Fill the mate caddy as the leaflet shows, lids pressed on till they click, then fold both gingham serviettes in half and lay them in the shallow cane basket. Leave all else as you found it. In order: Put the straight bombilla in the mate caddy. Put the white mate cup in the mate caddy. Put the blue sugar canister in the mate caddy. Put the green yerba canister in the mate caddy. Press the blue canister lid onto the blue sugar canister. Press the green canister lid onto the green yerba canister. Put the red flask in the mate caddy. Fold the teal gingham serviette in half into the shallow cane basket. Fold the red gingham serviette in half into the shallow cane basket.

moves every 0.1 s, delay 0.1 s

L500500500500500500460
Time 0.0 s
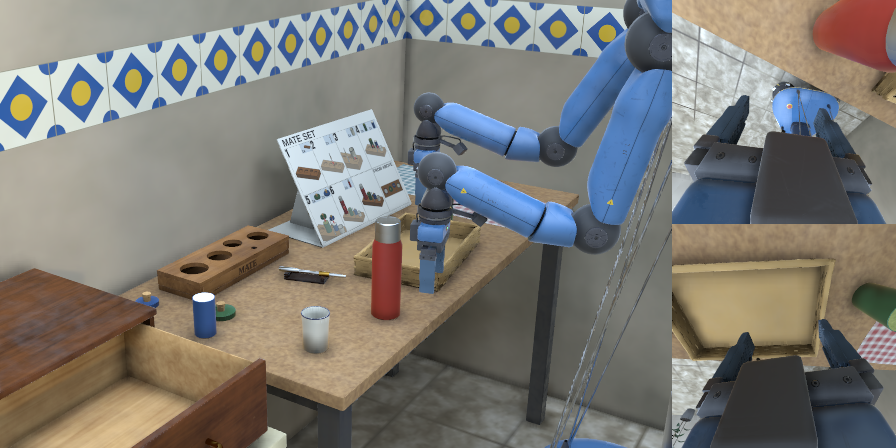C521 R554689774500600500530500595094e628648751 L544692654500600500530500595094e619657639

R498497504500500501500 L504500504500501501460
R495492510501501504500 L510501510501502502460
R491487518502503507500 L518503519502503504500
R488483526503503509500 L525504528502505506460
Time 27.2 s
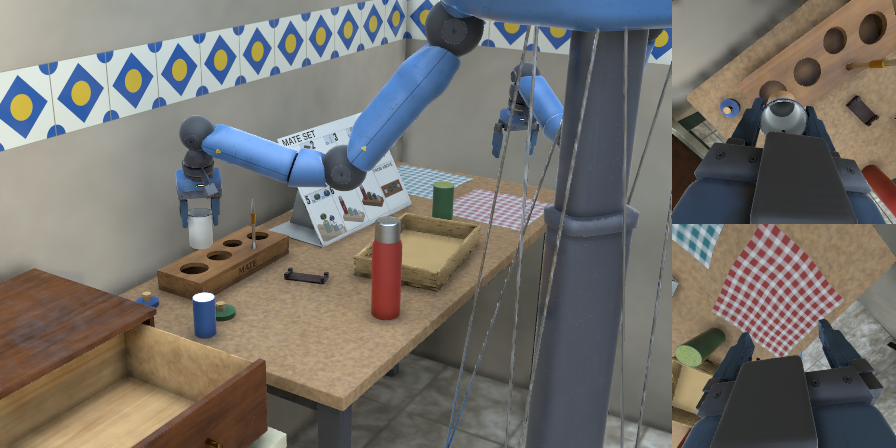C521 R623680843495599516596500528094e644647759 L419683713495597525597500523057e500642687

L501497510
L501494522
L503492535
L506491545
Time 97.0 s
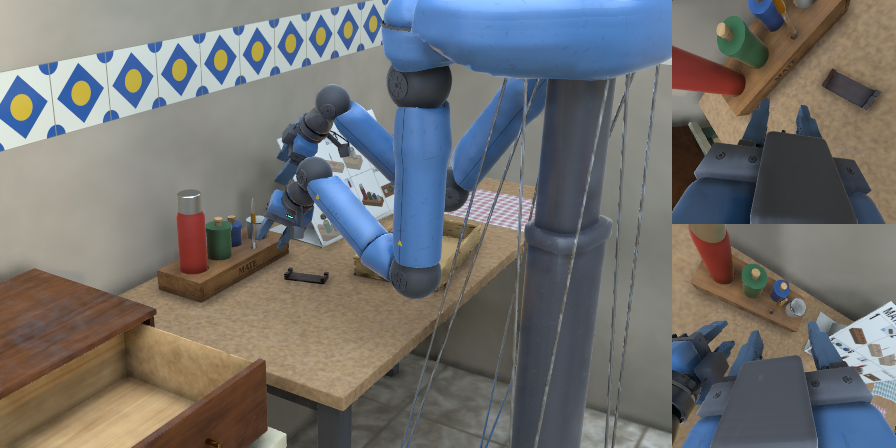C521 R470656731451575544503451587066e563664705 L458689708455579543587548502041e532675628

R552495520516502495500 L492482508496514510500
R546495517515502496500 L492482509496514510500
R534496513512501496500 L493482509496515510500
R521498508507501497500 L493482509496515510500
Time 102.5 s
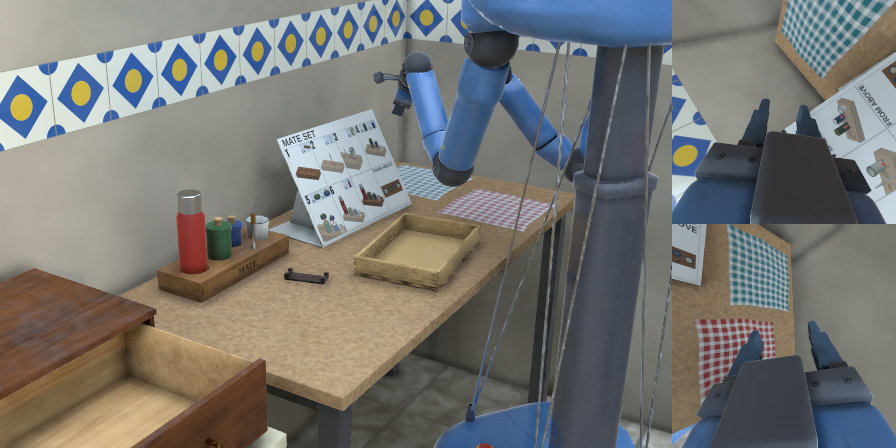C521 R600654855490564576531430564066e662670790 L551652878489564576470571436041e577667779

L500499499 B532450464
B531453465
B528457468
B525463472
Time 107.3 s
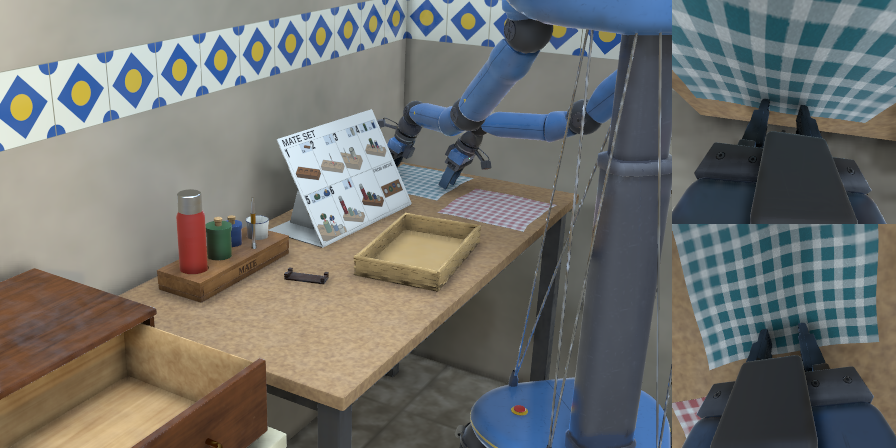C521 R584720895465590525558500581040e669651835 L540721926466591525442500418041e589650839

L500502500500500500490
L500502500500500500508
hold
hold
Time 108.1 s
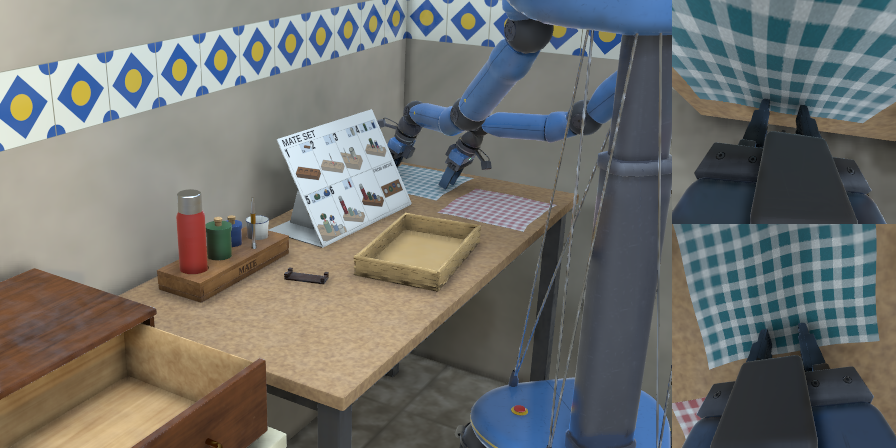C521 R584720895465590525558500581040e668651835 L540721926466591525442500419040e589650839

R501503499500500499492
L500502500500500500492
R501503500500500500492 L500502500500500500492
hold
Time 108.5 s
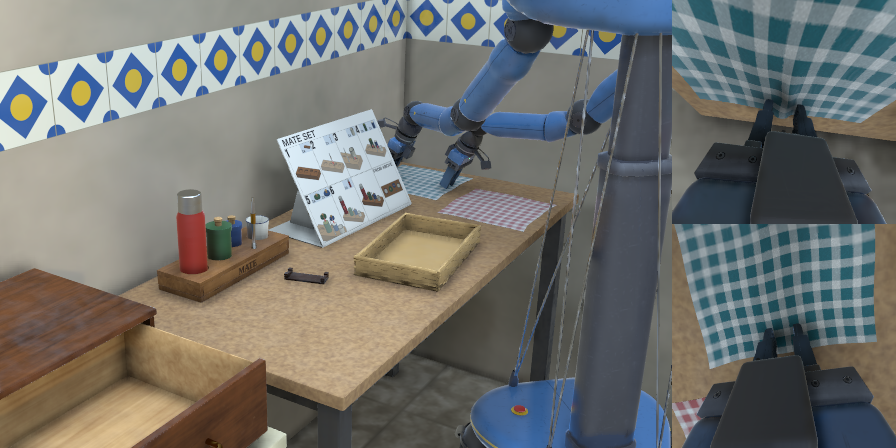C521 R584721895465590525558500581027e668651835 L540721926466591525442500419031e589650839

R501503500499500500492
hold
R500503499500500499495 L500502500499500500492
hold
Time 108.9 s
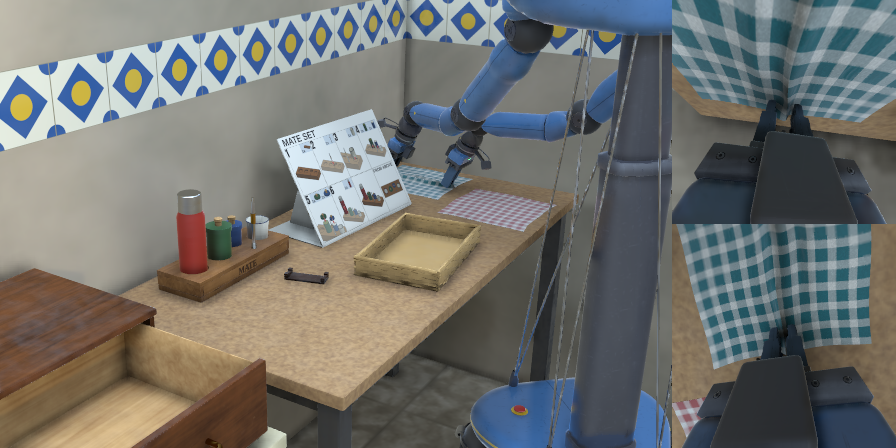C521 R584721895465590525558500581012e669651835 L540721926466590525442500419024e589650839

R501503499500499500497
L499502499500500500493
R501503500499500499500
L499502499500500500497
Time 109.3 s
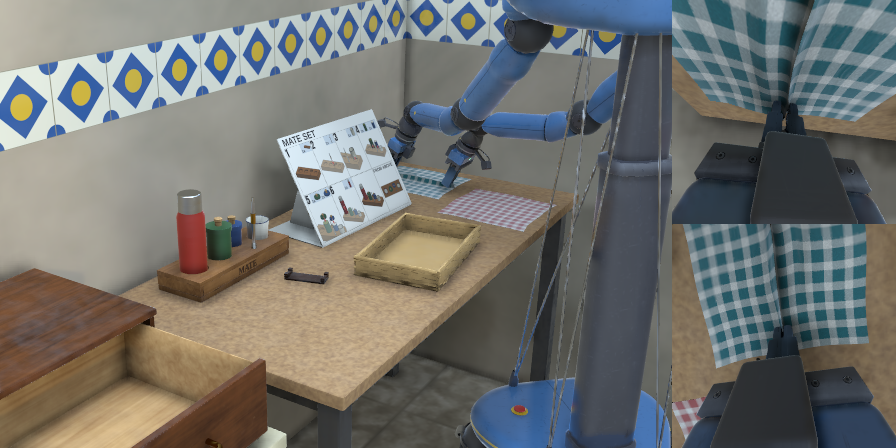C521 R584720895465590525558500582002e669652835 L541721926465591525442500419010e589650839

R501503500500500499497
R501503499500500500500 L499502500500499500497
hold
L500502500
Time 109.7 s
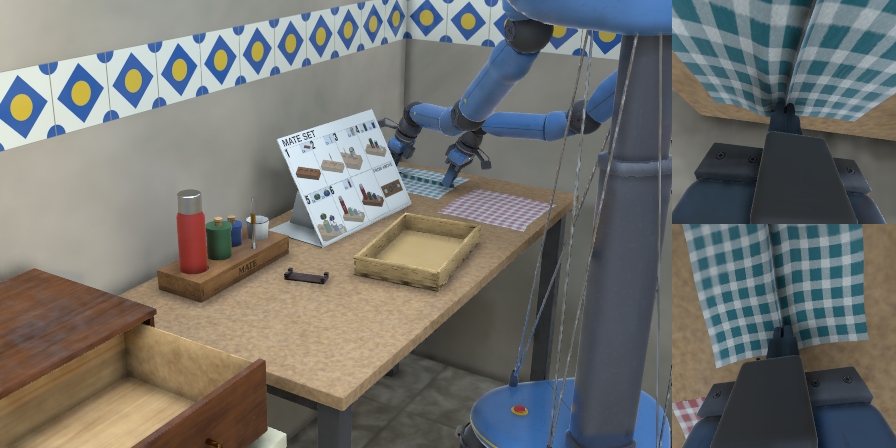C521 R584720895465590525558500582002e669652835 L540721926465590525442500418002e589650839

hold
hold
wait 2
R501492499 L500491500
R501479499 L500479500
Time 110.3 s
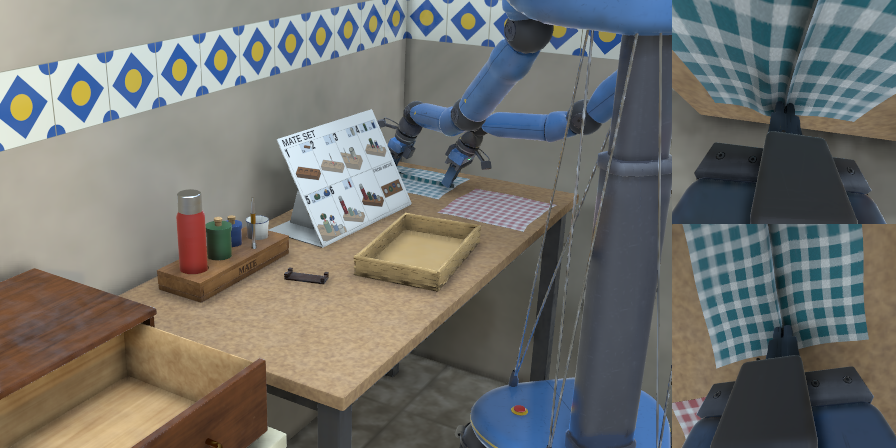C521 R584720895465590525558500582002e669652835 L540720926465590525442500418002e589650839

R500467500 L499466501
R500459500 L500458500
R503456499500500499500 L501455498500500499500
R507458499501498498500 L504457497501499498500
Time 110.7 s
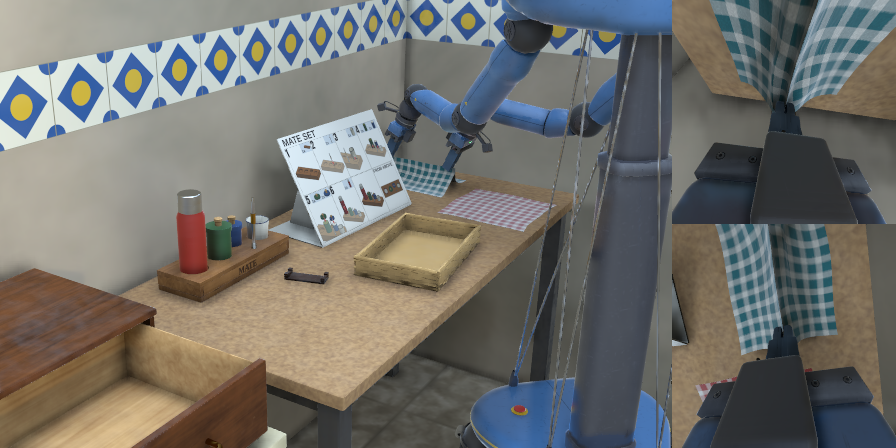C521 R584705895465590525558500582002e670653834 L541705926466591525442501418002e590652837

R517466501504495494500 L511465493504495494500
R528476502506492490500 L520475488506492490500
R535486501508491488500 L525484484508490489500
R538491501509490487500 L528489481509489488500
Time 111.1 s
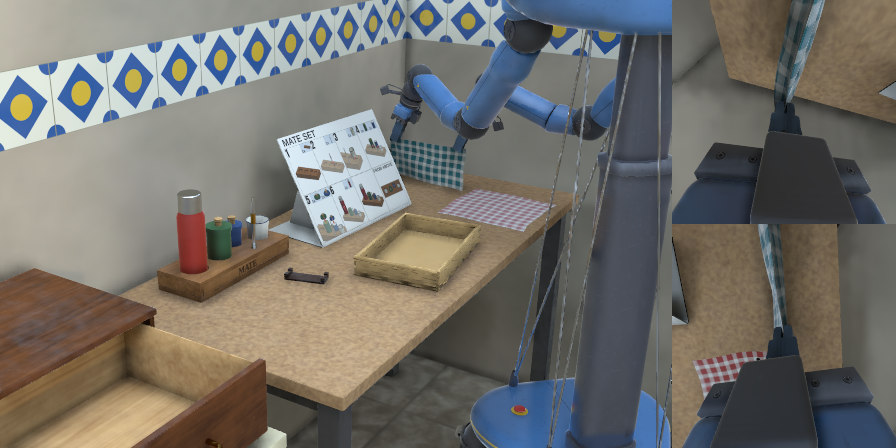C521 R593691895472592528549488586002e672655833 L547691922473592529450512414002e591655834

R541490500510489487500 L530488478510489488500
R541486500510489488500 L532484476510489488500
R542481499510489489500 L534480474510488489500
R543477498511489490500 L535476473510488490500
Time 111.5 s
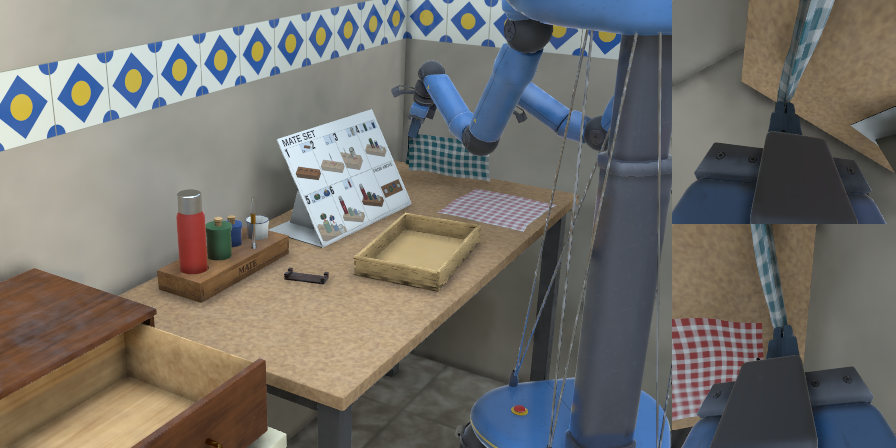C521 R612686895483591538530468590002e680661828 L560685912484591539469533411002e596663823

R543476498511489490500 L537475472511489490500
R542475499512490490500 L538475471512489490500
R542476499513490491500 L539476471513489491500
R541478499513490491500 L540478471513489492500
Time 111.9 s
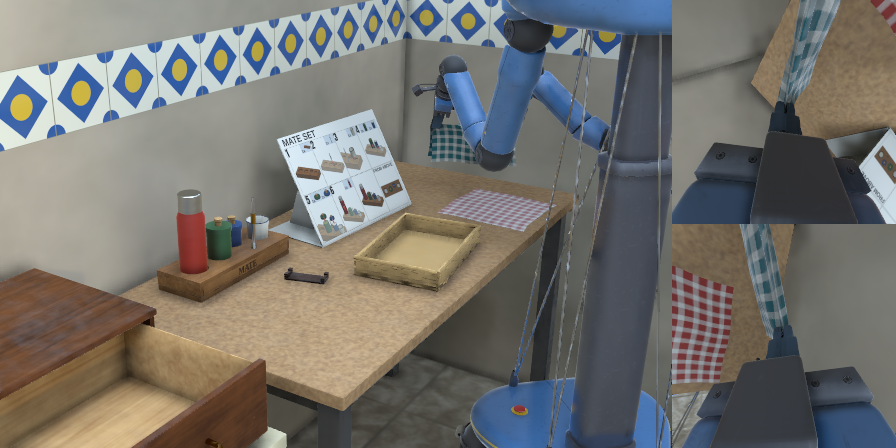C521 R631674894488584552509449585002e689667823 L577674900489584552491552415002e603670809

R540480500513491492500 L541481471513490492500
R537483500513491494500 L538484473513491493500
R529488500511493495500 L531489479511492495500
R520492501508496497500 L521493485508495497500
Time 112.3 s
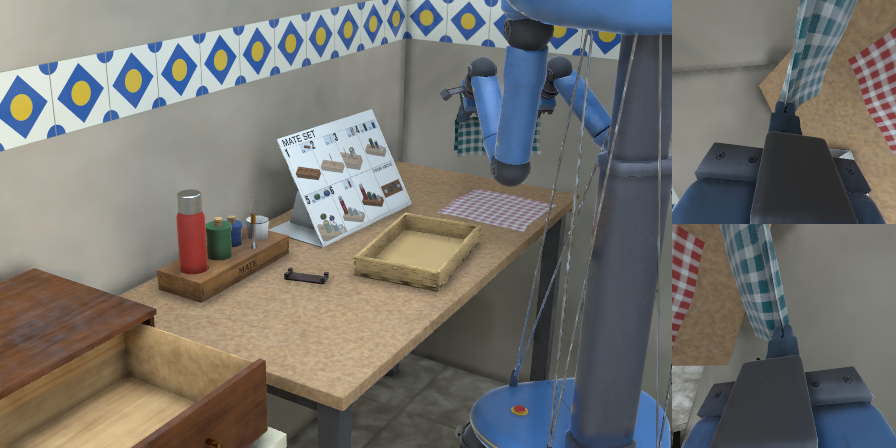C521 R648666894488574566491433574002e701672815 L594666887489574566509567426002e610674791

R509496501504498499500 L510497492504497499500
R502499501
R500501501
hold
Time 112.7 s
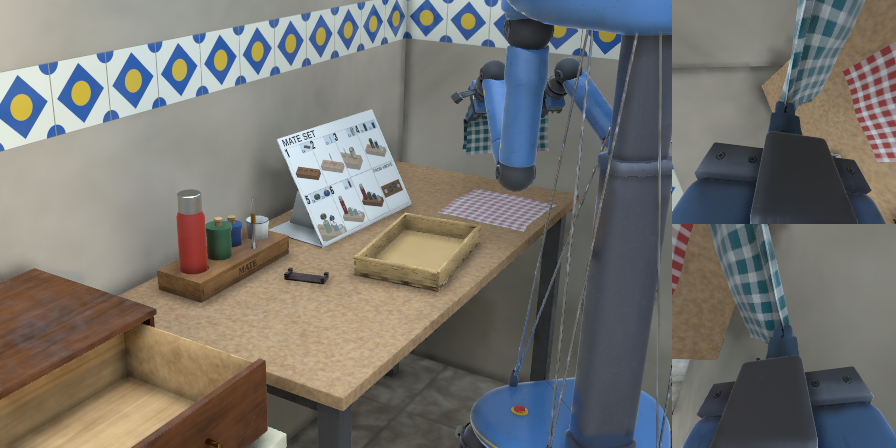C521 R651665894487571569488429570002e705673812 L598665884487571569512571430002e612675783

hold
B499500503
B495501511
B491502522
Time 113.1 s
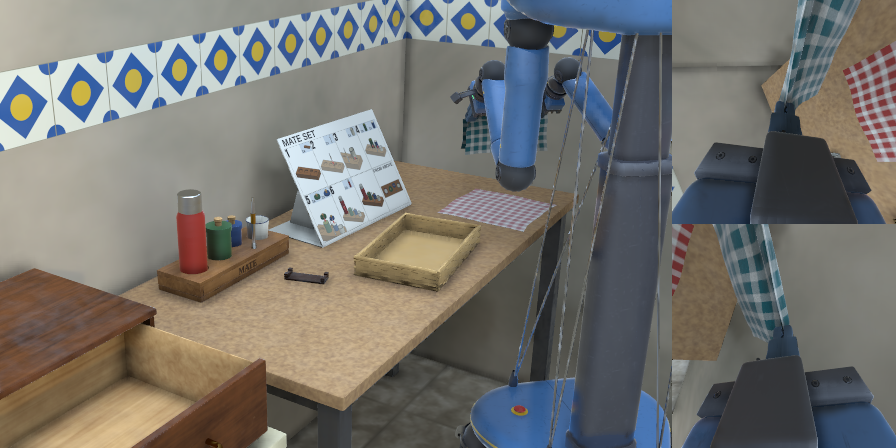C521 R650665893486571569487429570002e705673811 L597665883486571569513570430002e612675781

B486503533
B481504543
L499498498501500500500 B477504552
B475505559
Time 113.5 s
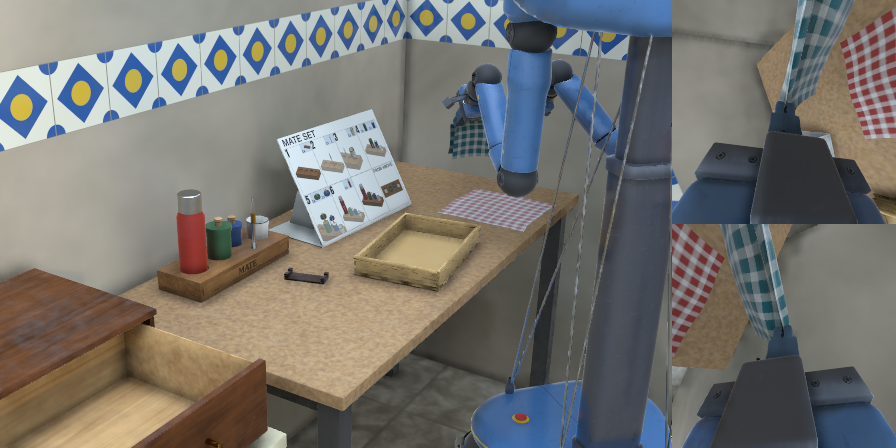C521 R636665884478571567479430568002e701673809 L585665868479571567521571432002e611675771

L500499498 B472505565
B470505570
B469505574
L500499499 B468505576
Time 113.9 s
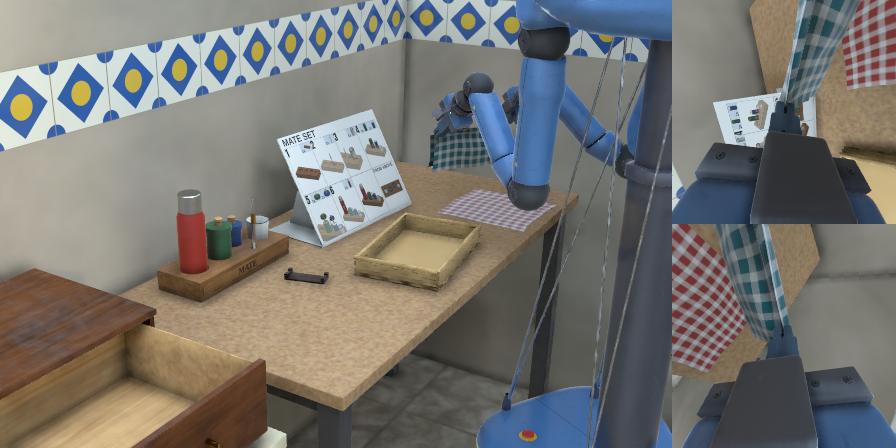C521 R611665858463571560464430561002e691673800 L565665830464571561536571439002e614675740

B467505577
B468505575
B470505572
B472505568
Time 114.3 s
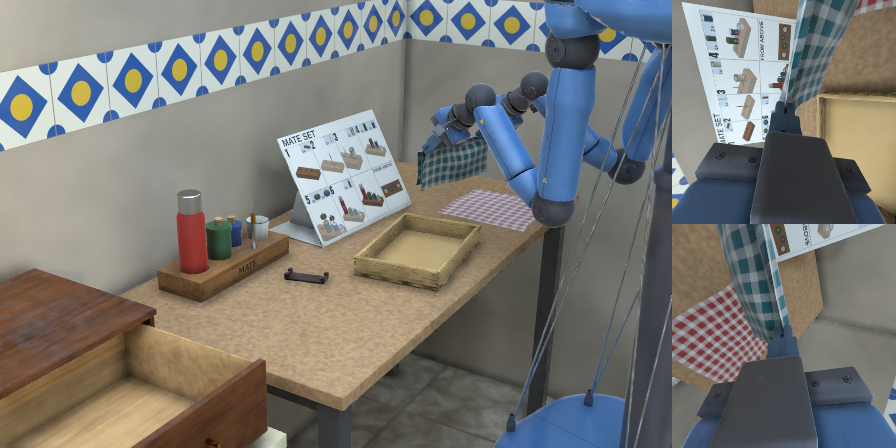C521 R595665831452571551452429552002e686673792 L556665794452570552548571448002e621675719

B474505561
B477505554
B481504546
B485503537
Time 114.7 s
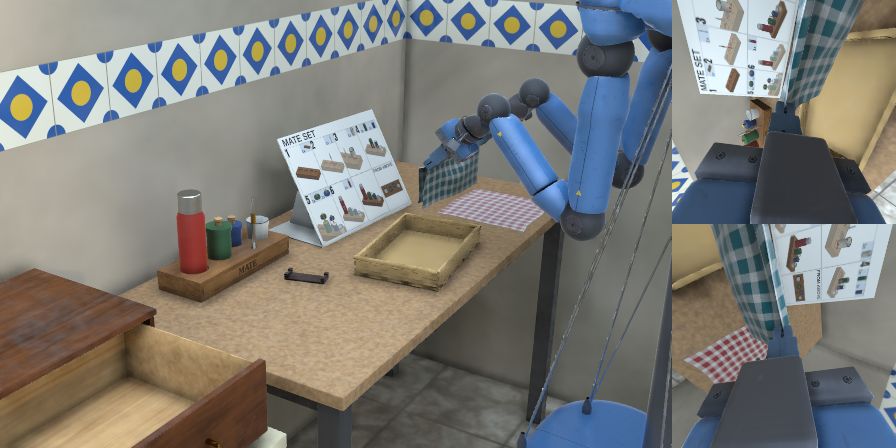C521 R585665802442571541443429542002e681673781 L554665759442570542557571459002e634675696

B489502526
B494501515
hold
hold
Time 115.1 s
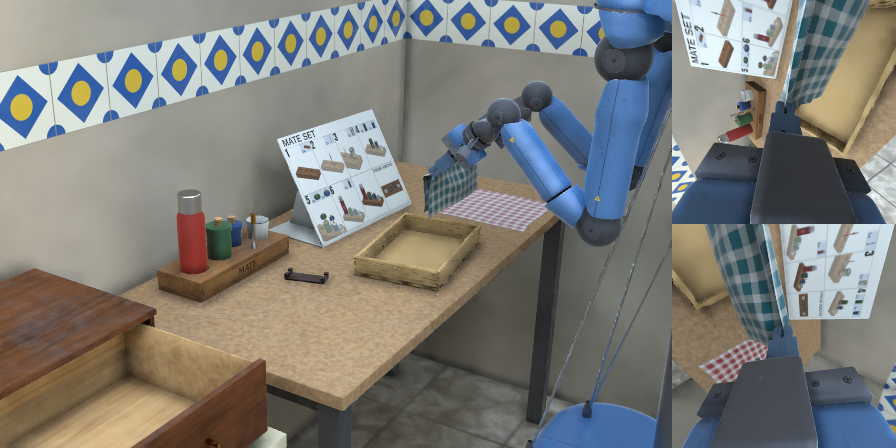C521 R584665795440571538441429538002e681673779 L555665749440570539559571462002e638675691

hold
hold
R501499499501500500500
hold
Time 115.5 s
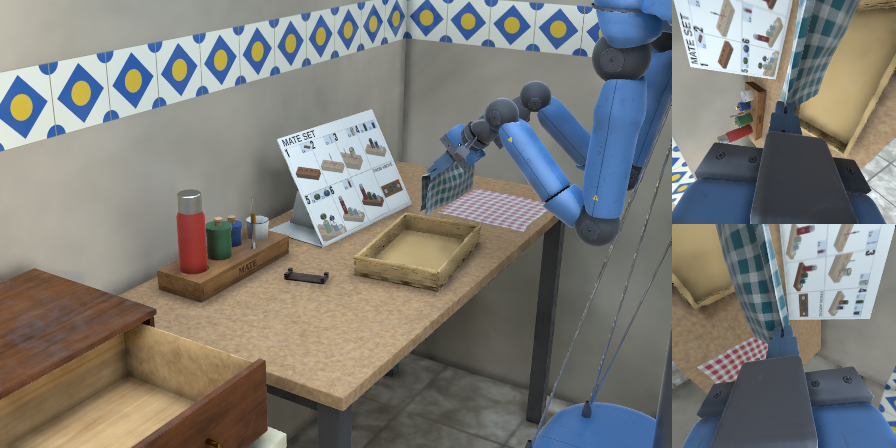C521 R583665795440571538441429538002e681673779 L554665750440570538559571462002e638675691

hold
hold
hold
R500500500 L500500500
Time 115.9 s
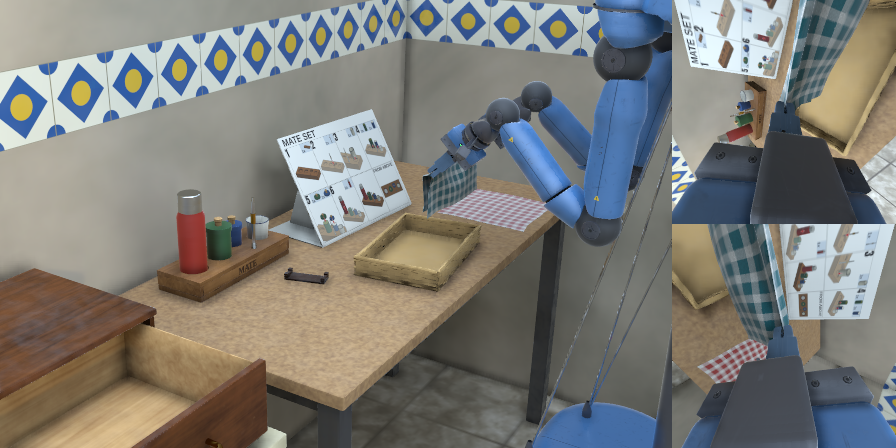C521 R584665795440571538441429538002e681673779 L554665750440570538559571462002e638675691

hold
R499500499 L499500499
R493502498499499498500 L494502496499499498500
R486504496498499496500 L488504492497498496500
